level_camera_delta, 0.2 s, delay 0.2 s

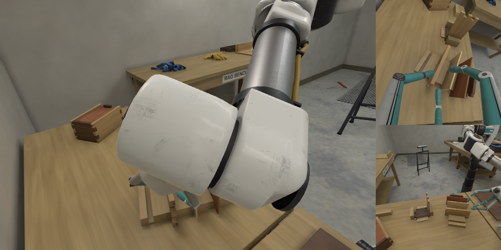R -62 312 330, -16 77 62, 97 0 25, 50, tips 0 -18 200, 33 19 199, -33 19 200. Base. Camera 1266, -3 49 87, 100 6 0

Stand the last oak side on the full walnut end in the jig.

R496545521501500501499t500499500m500499500 B500500500
